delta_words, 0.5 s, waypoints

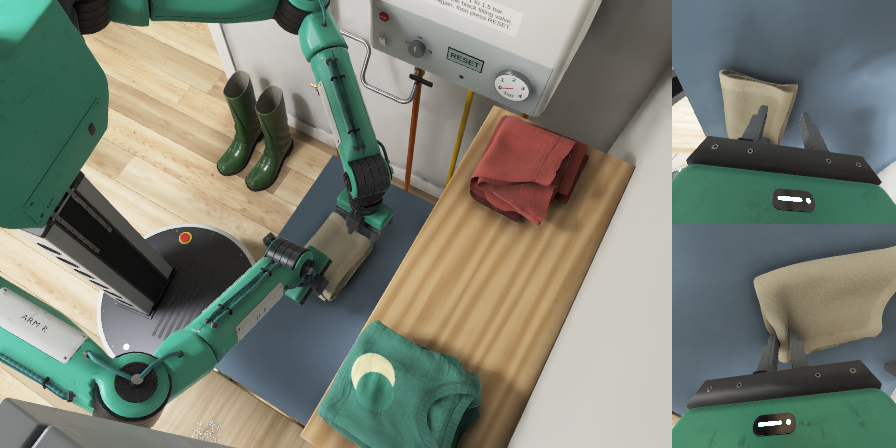R -111 1214 389, 19 98 7, 57 -17 80, 17. L -12 1163 487, -6 99 -16, 82 -4 -57, 48. Base. Camera 2142, -6 91 40, 100 6 0

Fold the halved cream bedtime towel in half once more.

R right 5 down 2 away 6 tipaway 0 close 10 L right 0 B500500500
